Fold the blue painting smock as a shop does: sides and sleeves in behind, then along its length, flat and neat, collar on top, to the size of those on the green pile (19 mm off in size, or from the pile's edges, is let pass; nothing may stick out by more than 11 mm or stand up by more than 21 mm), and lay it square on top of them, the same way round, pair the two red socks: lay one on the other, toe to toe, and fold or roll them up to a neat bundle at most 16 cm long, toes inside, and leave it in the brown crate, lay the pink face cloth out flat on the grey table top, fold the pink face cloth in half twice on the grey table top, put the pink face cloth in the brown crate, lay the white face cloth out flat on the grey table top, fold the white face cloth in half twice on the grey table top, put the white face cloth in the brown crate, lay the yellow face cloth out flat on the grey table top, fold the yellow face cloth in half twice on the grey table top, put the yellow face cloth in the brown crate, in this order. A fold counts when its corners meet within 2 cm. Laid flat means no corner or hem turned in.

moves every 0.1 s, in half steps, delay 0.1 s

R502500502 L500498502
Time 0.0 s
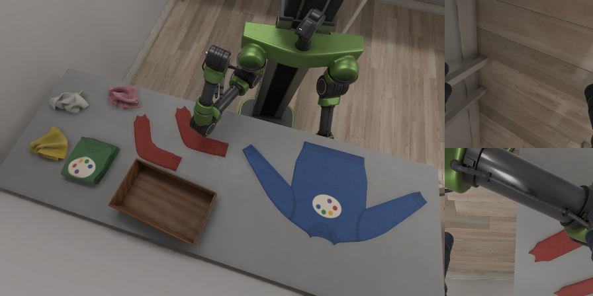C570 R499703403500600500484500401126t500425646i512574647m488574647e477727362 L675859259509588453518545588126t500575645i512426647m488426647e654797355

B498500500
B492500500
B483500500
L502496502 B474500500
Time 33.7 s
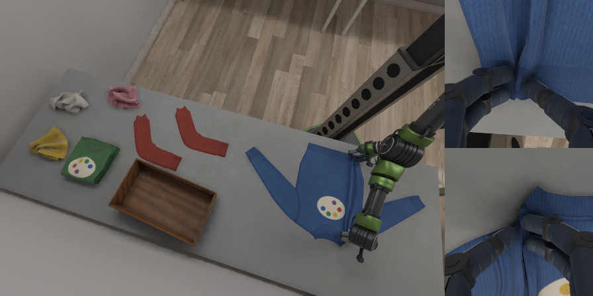C570 R644760230499600500404500528005t500491646i512512647m488513647e663679310 L674760329499600500404499528009t500512646i512486647m488485647e763687370

Rt500502499i500494499m500495500 Lt500493499i500506499m500506499
Ri500495499m500494500 Lt500497499i500507499m500506500
Ri500498499m500493499 Li500507499m500506499
Rm500492499 Lt500499499i500507499m500506499
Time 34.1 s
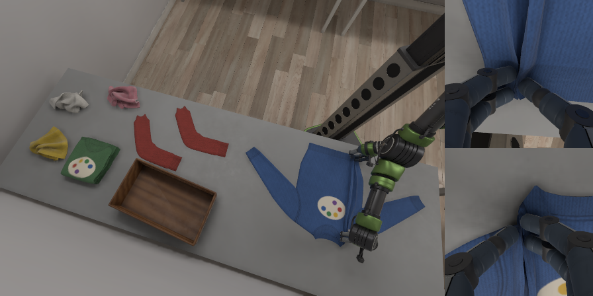C570 R644760230499600500404499528003t500491647i512510648m488511648e663679310 L674760329499600500404499528002t500509647i512490648m488489647e763687370

Rt500508497i500494498m500494498 Li500502499m500507499
Rt500518491i500486494m500488494 Lm500507499
Rt500526485i500479490m500481490 Lm500507499
Rt500528483i500478488m500479488 Lt500492497i500507498m500505498
Ri500478489m500479489 Lt500483491i500514494m500512494
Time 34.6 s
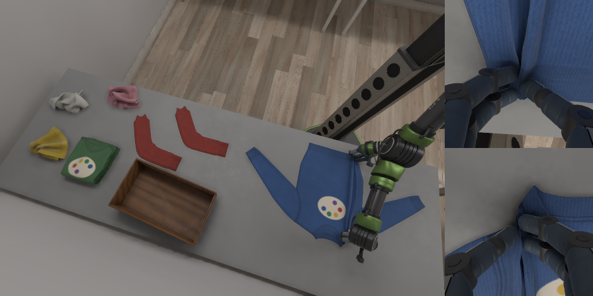C570 R644760230499600500404499528000t500492645i512508647m488509647e663679310 L674760329499600500404499528001t500510647i512491647m488493648e763687370

Lt500474485i500521490m500519490
Lt500472483i500523488m500521488
hold
Lt500474485
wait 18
Rt500525485
hold
hold
R504492503499500496500 L504492503502500502500
R504482503497500493500 L506482503503500507500
R504474501497500491500 L508474501503500509500
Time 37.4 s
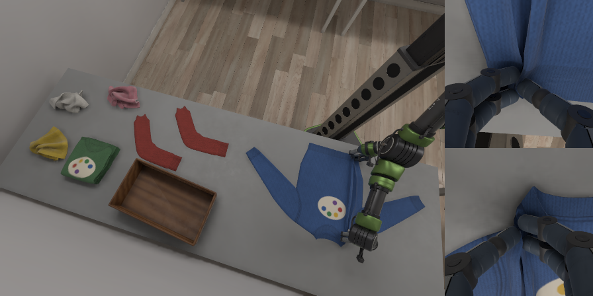C570 R644759230501600500404501528000t500494645i512508647m488509647e663679310 L674759329498600500404498528000t500507645i512492647m488494646e763687370

R506468499497500491500 L510472500502500511500
R513468496497500491500 L515470496504500513500t500477486m500519490
R520468491497500491500 L521470494506500515500
R524470488497500491500 L526472490506500515500
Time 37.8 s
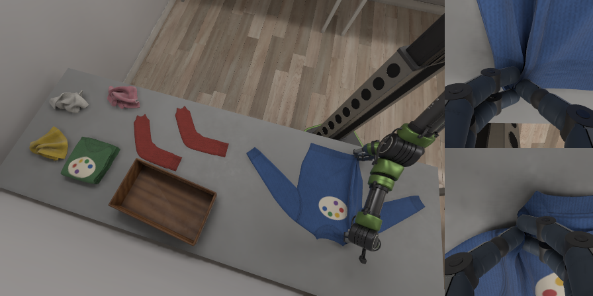C570 R646754230507600498404507528000t500496644i512507647m488508647e663679312 L676753328490599503405490528000t500506644i512492647m488495646e768689372

R527470486497500491500 L529472487504500515500
R525470486497500491500 L529474487504500515500
R525468486497500491500 L529472487504500515500
R526464488496500489500 L530466489506500515500
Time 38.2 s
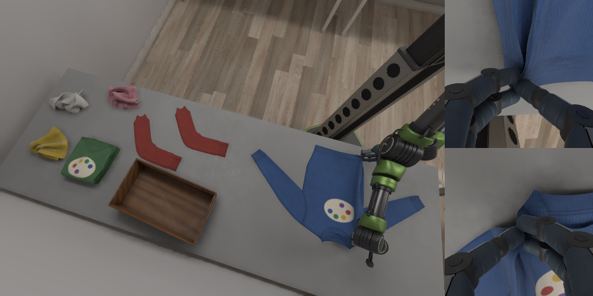C570 R650749227511599497405512528000t500496644i512507647m488508647e663679311 L680749326482598505406481528000t500506644i512492647m488495646e773690373

R528458489496500489500 L531458487506500515500
R528454489497500491500 L530454489504500515500
R529450487497500491500 L531452487504500515500
R529450487497500491500 L531454487504500513500
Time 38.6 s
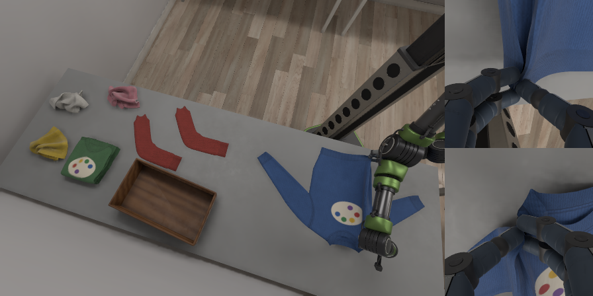C570 R656741224518598495406518528000t500496644i512507647m488508647e664679311 L686741323471596508408470527000t500506644i512492647m488495646e778691376

R529450487496500489500 L531454487504502513500
R528452489497500491500 L531454487504502513500
R528452489497500491500 L530452489504500513500
R528450489497500491500 L532452489504500513500
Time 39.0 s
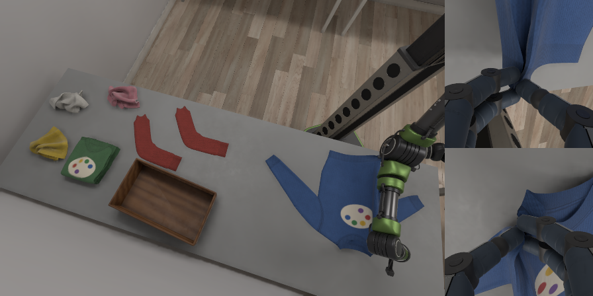C570 R660734222522597493407523527000t500496644i512507647m488508647e665679310 L690733321465593510411463527000t500506644i512492647m488495646e781691377

R528450489497500491500 L530452489504500513500
R529450487497500491500 L531454487504500511500
R531452487497500491500 L531454487504500511500
R529452487497500493500 L531454487504500511500
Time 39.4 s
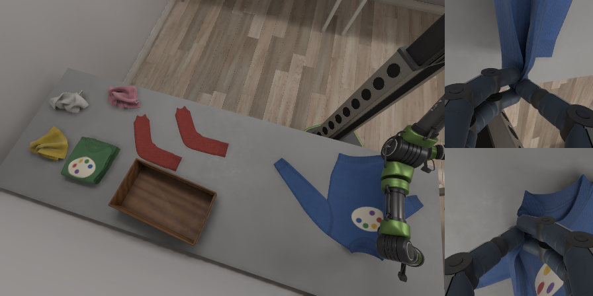C570 R665725219527596492408529527000t500496644i512507647m488508647e665679309 L696725318458590512414456525000t500506644i512493647m488495646e783691378

R528452489497500493500 L531454487504500511500
R528450489497500493500 L530452489502500511500
R530450489497500491500 L530452489502500511500
R528450489497500491500 L530452489504500511500
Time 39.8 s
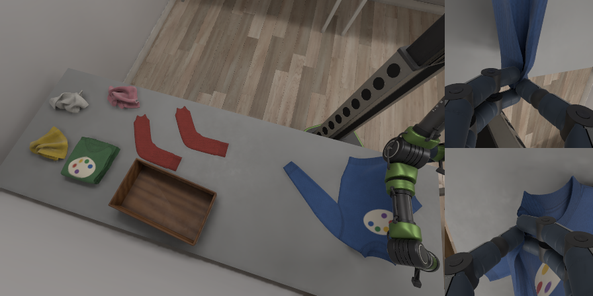C570 R670716217531594490409533526000t500496644i512507647m488508647e666678308 L701716315452586514417450524000t500506644i512493647m488495646e784692378

R526454488 L530456489504502511500
R519468493499500496500 L522470492
R511484498
hold
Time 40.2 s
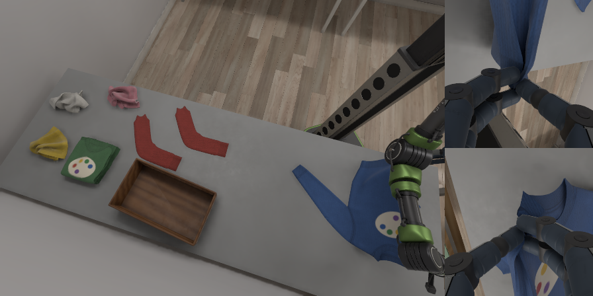C570 R674710215535593490410536526000t500496644i512507647m488508647e667677306 L705710313447583516420445524000t500506644i512493647m488495646e784691377

R502496502
hold
hold
hold
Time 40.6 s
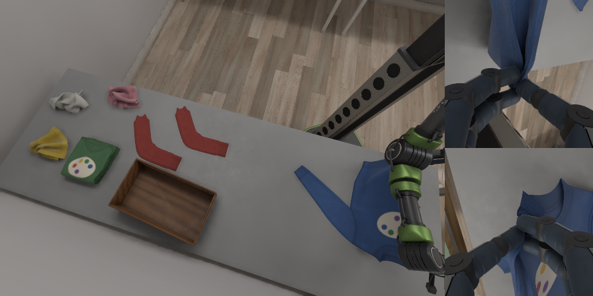C570 R675709215535593490411537526000t500496644i512507647m488508647e667677306 L705710313447583516420445524000t500506644i512493647m488495646e784691377

L502498502
hold
R502496502
hold
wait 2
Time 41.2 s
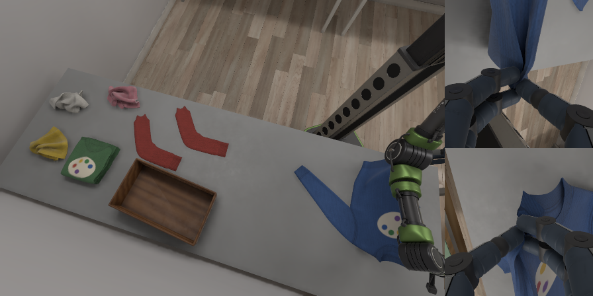C570 R675709215535593490411537526000t500496644i512507647m488508647e667677306 L705710313447583516420445524000t500506644i512493647m488495646e784691377

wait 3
R515474494499500496500 L517474497501500506500
R531448487497500493500 L533450487502500511500
R542430481497500491500 L544432481504500515500
R544428481497502491500 L546430480506500515500
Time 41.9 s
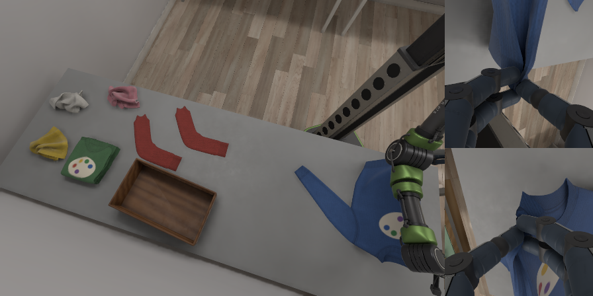C570 R677706213537592489411539525000t500496644i512507647m488508647e667677305 L707706312444582516422442523000t500506644i512493647m488495646e785691377

R544428479498500489500 L544430481506500515500
R542428481498500489500 L544430481506500515500
R542428481498500489500 L544430481504500515500
R542426481495500491500 L546430482504500515500i500521489
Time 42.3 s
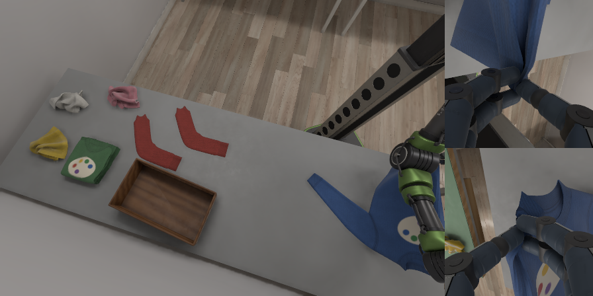C570 R685693209542590488414544525000t500496644i512507647m488508647e668674301 L715693308437575518428434521000t500506644i512493647m488496646e785691373

R544426481495500491500 L546430482504500513500
R544426481497500491500 L546430482504500513500
R544428481497500491500 L544428479504502513500
R544428481498500489500 L544430481506502515500
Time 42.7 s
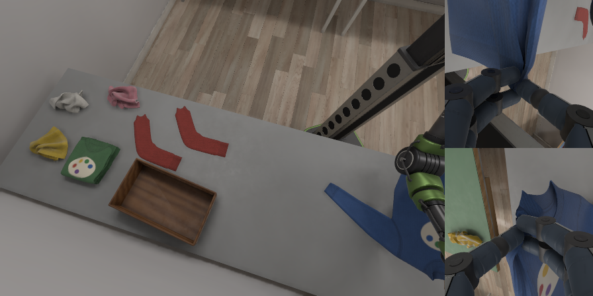C570 R693679205547587486417549524000t500496644i512507646m488508647e670670295 L724679304430568520434427519000t500506644i512493647m488496646e786690366

R542428481498500489500 L544428481504500515500
R542428481497500491500 L544430481504500513500
R544426481495500491500 L546430482504500513500
R543426483495500491500 L546430482504500513500
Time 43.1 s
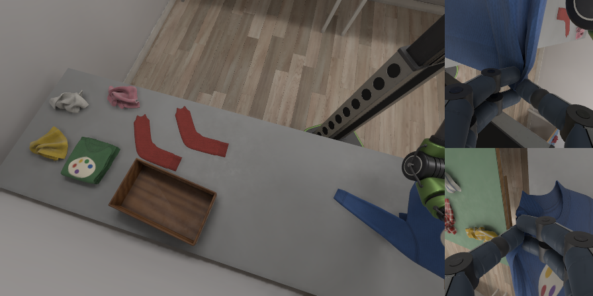C570 R700668201552584485419554524000t500496644i512507646m488508647e671667291 L731668300425563522440422518000t500506644i512493647m488496646e787688361

R544428481497500491500 L546430482504500513500
R544428481497500491500 L544430481504502513500
R544428481497502491500 L544430481504502513500
R544426481497502491500 L544430481504500513500
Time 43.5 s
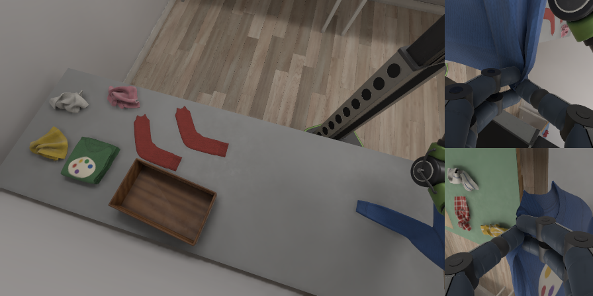C570 R709653197557581484422559522000t500496643i512506646m488508647e674661284 L740654296420555524447417516000t500505644i512493647m488496646e791685351

R543426483497500491500 L544430481504500513500
R543426483497500491500 L544428481504500513500
R544428481495500491500 L543428483504500513500
R540432482497500493500 L543434483504500513500
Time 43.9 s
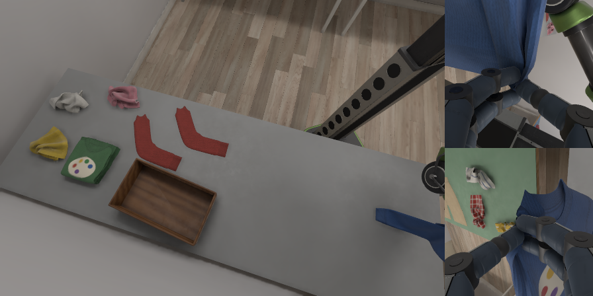C570 R717640193561578482426563522000t500497643i512506646m488509647e677654279 L747641292416548525454412513000t500505644i512493647m488496646e795681343

R528452489 L530454491
R515474496498500498500 L515476496
L504492503500500502500
hold
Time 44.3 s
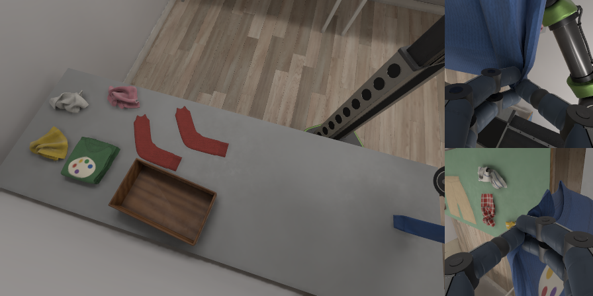C570 R721633191563576482427565521000t500497643i512506646m488509647e678651276 L752633290414544525458410512000t500505644i512493647m488496646e796679340

hold
hold
hold
R502496502 L502498502
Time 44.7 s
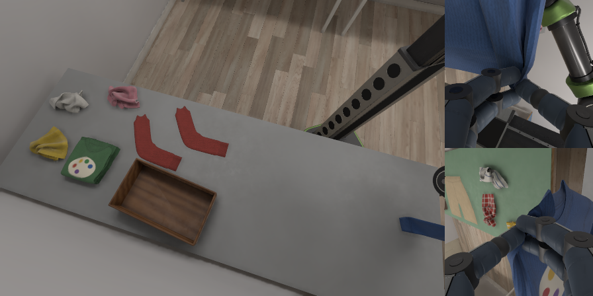C570 R721633191563576481427565521000t500497643i512506646m488509647e678651276 L752633290414544525458410512000t500505644i512493647m488496646e797679340

R501488504e500488498 L501488504e500488498
R501472504e500474498 L501474504e500474498
R501456504e500458498 L501458504e500458498
R501444504e501446496 L501446504e501448494
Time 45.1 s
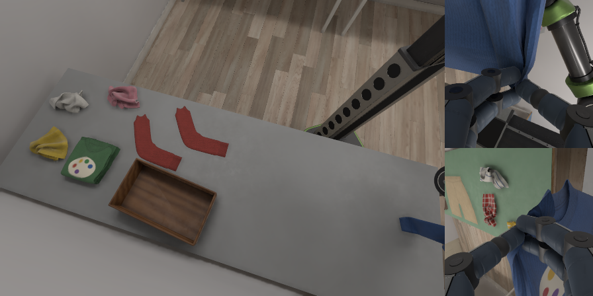C570 R721630191563576481427565521000t500497643i512506646m488509647e678648276 L752631289414544525458410512000t500505644i512493647m488496646e797676340

R501436504e501440494 L501438504e501444492
R501440504e501442496 L501440504e501446494
R502442502e501444496 L501444504e501446494
R502450502e500448498 L501450504e500450498
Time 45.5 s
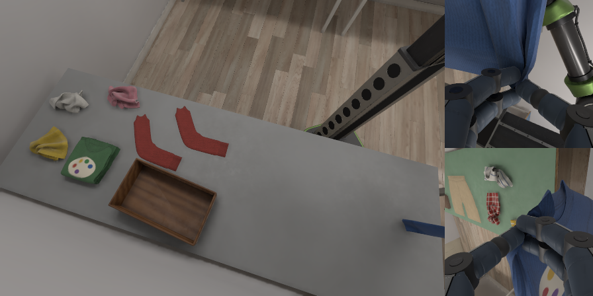C570 R721620191563576481427565521000t500497643i512506646m488509647e678638276 L752620290414544525458410512000t500505644i512493647m488496646e797666339

R502450502e500448498 L501452504e500450498
R501448504e500448498 L501450504e500450498
R501448504e500448498 L501450504e500450498
R501450504e500448498 L501450504e500450498
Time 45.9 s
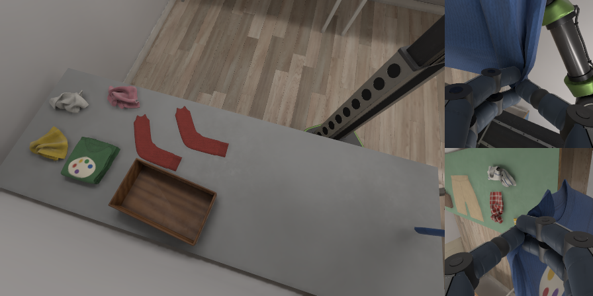C570 R721612191563576482427565521000t500497643i512506646m488509647e678631276 L752612290414544525458410512000t500505644i512493647m488496646e797659339

R501450504e500450498 L503450505e500450498
R501450504e500448498 L503450505e500450498
R502454502e502450500 L501456504e500450500
R502466502e502458502 L501468504e499458504
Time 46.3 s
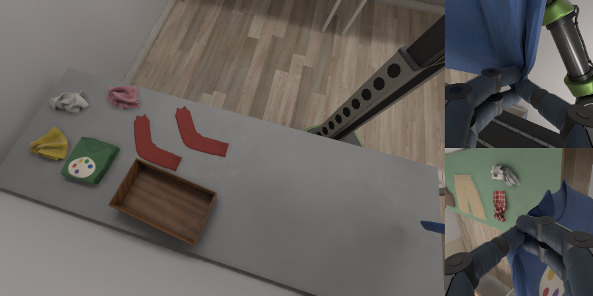C570 R721602191563576482427565521000t500497643i512506646m488509647e678620276 L752602290414544525458410512000t500505644i512493647m488496646e797648339

hold
hold
hold
hold
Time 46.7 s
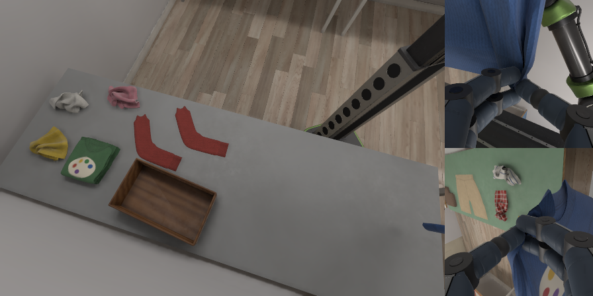C570 R721600191563576482427565521000t500497643i512506646m488509647e678618276 L752600290414544525458410512000t500505644i512493647m488496646e796646340

hold
hold
hold
R496516511 L498518512
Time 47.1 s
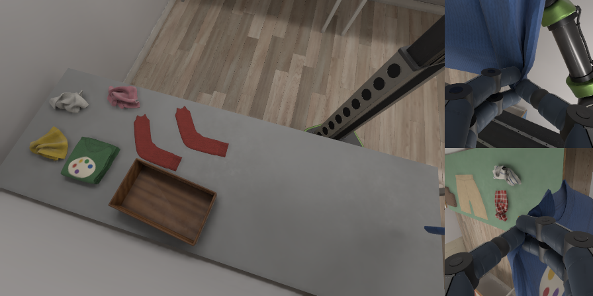C570 R721599191563576481427565521000t500497643i512506646m488509647e678618276 L752600290414544525458410512000t500505644i512493647m488496646e796646340

R493538517 L493538517498500498500
R490554521 L490552521
R490554521502502502500 L488554522499502496500
R488554520 L488556522
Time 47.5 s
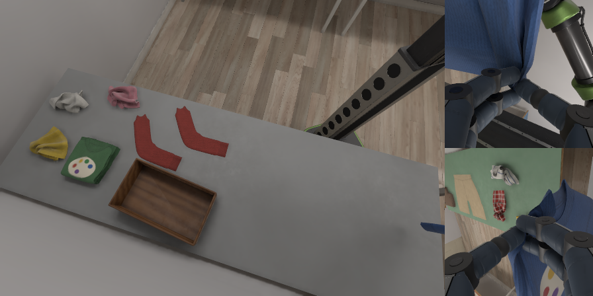C570 R720605193563576481427565521000t500497643i512506646m488509647e677622279 L751605291414545525457411513000t500505644i512493647m488496646e795648344

R486554520 L488554522499500496500
R478554521502500502500 L478552521499500496500
R466550522 L466550522497500495500
R457546523501500504500 L457548523497500495500
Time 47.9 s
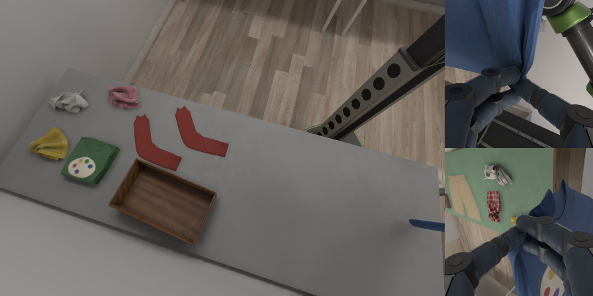C570 R717615196562577482427564522000t500497643i512506646m488509647e677628285 L748615295415547525455412513000t500505644i512493647m488496646e793651351

R453546524 L453546524499500494500
R454544522501500504500 L454546522499500494500
R454546522 L454546522
R455546523501500504500 L455546523497500495500
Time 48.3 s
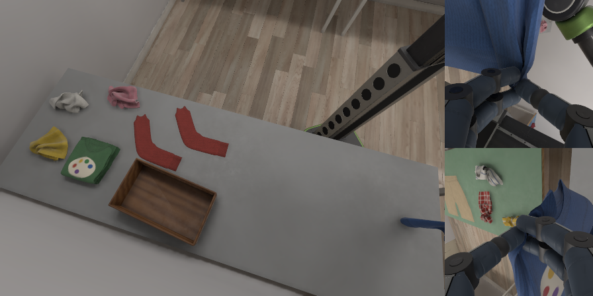C570 R709624199560578482425563523000t500497643i512506646m488509647e673632289 L740624298417550525452413514000t500505644i512493647m488496646e790654357

R455546523501500504500 L455546523497500495500
R455544523501500504500 L455546523497500493500
R454546522501500504500 L455546523
R455546523501500504500 L455546523499500496500
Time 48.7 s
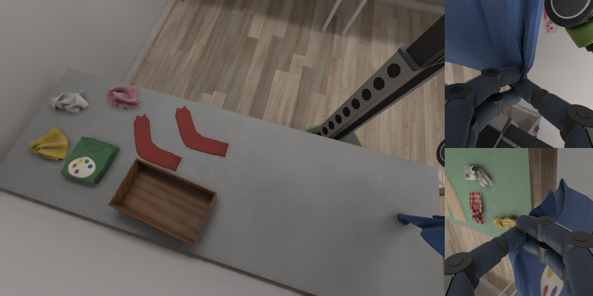C570 R700633203558579483424561523000t500497643i512506646m488509647e671636294 L731633301419553524449415515000t500505644i512493647m488496646e788656364

R455546523501500504500 L455546523499500496500
R456544521501500504500 L454544522497500493500
R454542518501500506500 L454544520497500493500
R455544517501500506500 L454544518497500493500
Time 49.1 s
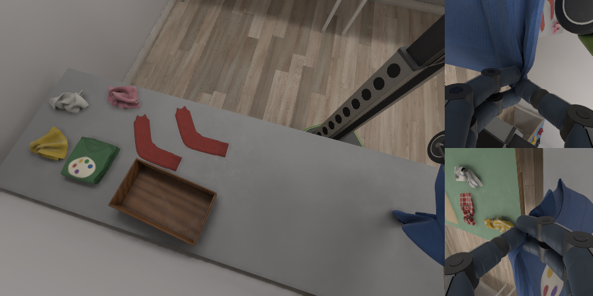C570 R692642206556581483423559523000t500497643i512506646m488509647e668638298 L722642305421556524447417516000t500505644i512493647m488496646e786657369

R455544517501500506500 L456544519499500494500
R455542517501500506500 L456544519499500494500
R457542517503500507500 L454544518497500495500
R456542519 L454544518497500495500
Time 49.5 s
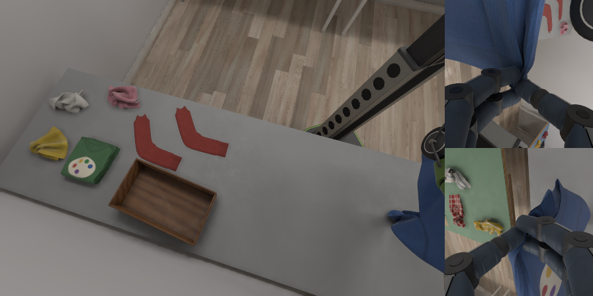C570 R683650209554583484421556524000t500497643i512506646m488509647e665640300 L714650307423559523443420517000t500505644i512493647m488496646e785657372

R456544519501500504500 L455542517497500495500
R454544518501500506500 L455544517497498493500
R455542517503500507500 L454544518497498493500
R455542517503500507500 L456544519497500493500
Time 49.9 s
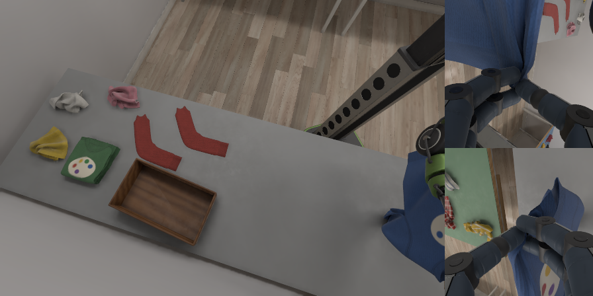C570 R675658211551584485419553524000t500497643i512506646m488509647e663641303 L705658310425562522440422518000t500505644i512493647m488496646e784657374

R455542517501500506500 L456544519499500494500
R455542517501500506500 L454542518499500494500
R454542518501500506500 L454542518497500495500
R455540517501500506500 L454540518497500495500
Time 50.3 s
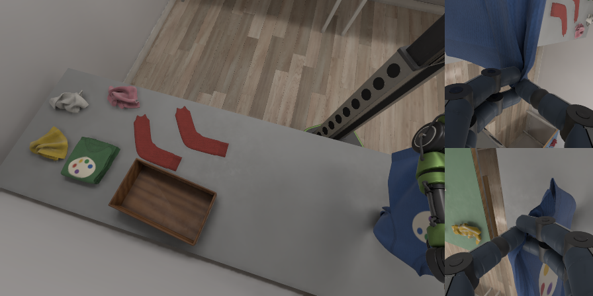C570 R666667214548586486417550525000t500497643i512506646m488509647e660641304 L697667312428566522437425518000t500505644i512493647m488496646e783658375

R454540518501500506500 L454542518497500493500
R455540517503500507500 L455542517
R454540518503500507500 L455540517497500493500
R455540517 L455540517
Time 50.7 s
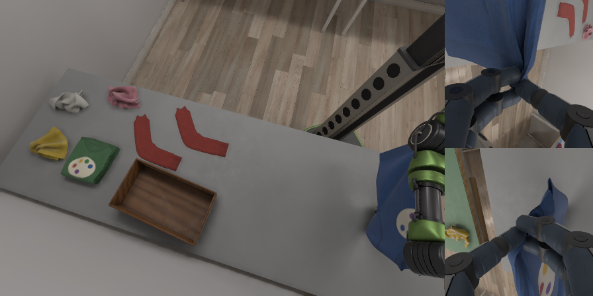C570 R658675216545588487415547525000t500497643i512506646m488508647e658641305 L688675315430569521434427520000t500505644i512493647m488496646e782657375

R455540517501500506500 L454540518497500493500
R455540517501500506500 L454542518
R456540519501500506500 L454542518497498493500
R454540518501500506500 L454542518497500493500
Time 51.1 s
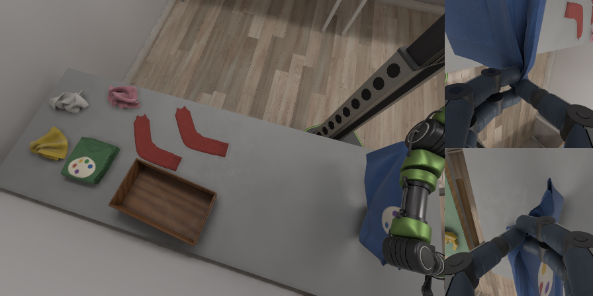C570 R649682219542590487414544526000t500497643i512506646m488508647e654640305 L679682317433572520432430521000t500505644i512493647m488496646e779657373

R457538517501500506500 L457538517497500493500
R472524511 L471526513
R486512508 L486512508
hold
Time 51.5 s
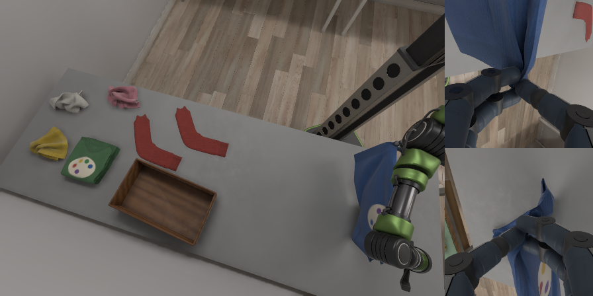C570 R641690221540591488413541526000t500497643i512506646m488508647e651638305 L672690320436574519429433521000t500505644i512493647m488496646e776656372

hold
R504496503
hold
hold
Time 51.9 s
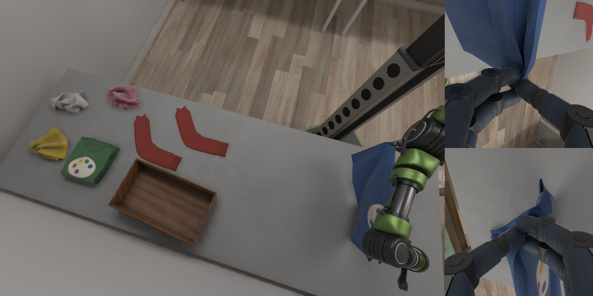C570 R641690221539591488413541526000t500497643i512506646m488508647e651638305 L671690320436574519429433521000t500505644i512493647m488496646e776656372

hold
hold
hold
hold
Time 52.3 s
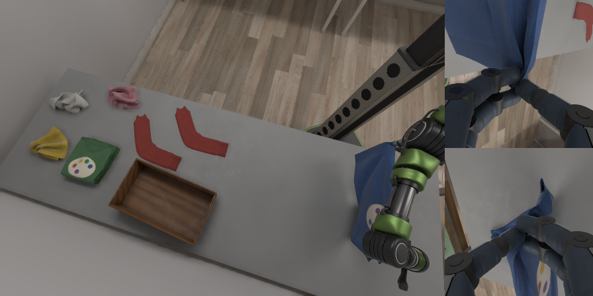C570 R641690221539591488413541526000t500497643i512506646m488508647e651638305 L671690320436574519429433521000t500505644i512493647m488496646e776656372

hold
hold
hold
hold
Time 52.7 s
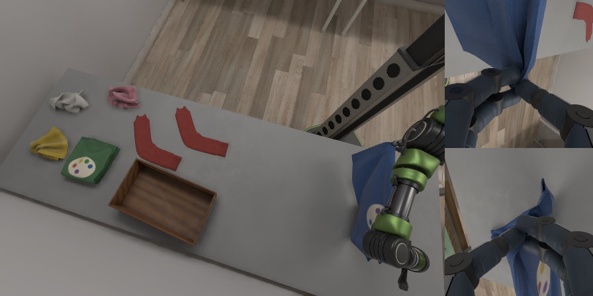C570 R641690221539591488413541526000t500497643i512506646m488508647e651638305 L671690320436574519429433521000t500505644i512493647m488496646e776656372

hold
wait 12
L504498503
R504496503 B499499500
R506496501 L506498501 B499498500
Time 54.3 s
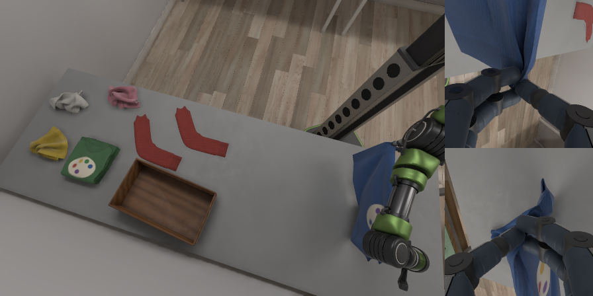C570 R641690221539591488413541526000t500497643i512506646m488508647e651638305 L671690320436574519429433521000t500505644i512493647m488496646e776656372

R508498501 L508500501 B499497500
R510498502 L510500502 B498497500
R512498500 L512500502 B498496500
R514496500 L514498502 B498495500
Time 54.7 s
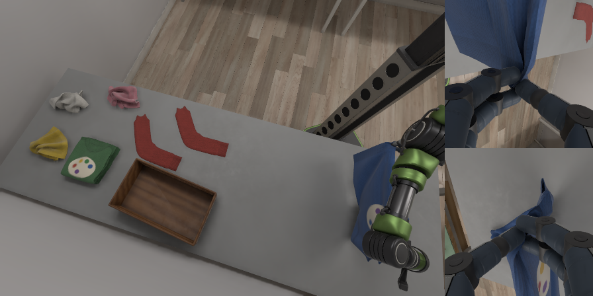C570 R641690221539591488413541526000t500497643i512506646m488508647e650638305 L671690320436574519429433521000t500505644i512493647m488496646e775656372

R516496501 L518498501 B497494500
R518498499 L518498499 B496494500
R518496499 L520498499 B496493500
R520496499 L520498499 B496492500
